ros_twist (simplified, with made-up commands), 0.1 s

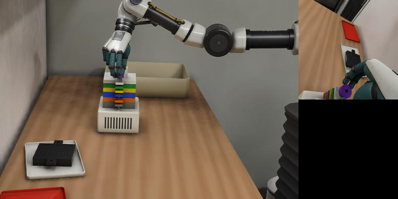R 668 -318 208, 0 0 -100, 55 83 0, 25, tips 15 27 124, 24 68 126, 6 66 125, -9 40 61, -21 40 54. Base. Camera 948 1258 623, -23 -93 -30, -97 22 5

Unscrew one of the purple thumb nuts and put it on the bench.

twist: {linear: {x: 0.000, y: 0.000, z: 0.000}, angular: {x: 0.00, y: 0.00, z: 0.00}}
gripper: {position: 0.030}
thumb: {thumb_x: 0.000, thumb_y: 0.000, thumb_z: 0.000}
index: {index_x: 0.000, index_y: 0.000, index_z: 0.000}
middle: {middle_x: 0.000, middle_y: 0.000, middle_z: 0.000}
ring: {ring_x: 0.000, ring_y: 0.000, ring_z: 0.000}
little: {little_x: 0.000, little_y: 0.000, little_z: 0.000}
cmd_vel: {linear: {x: 0.000, y: 0.000}, angular: {z: 0.00}}
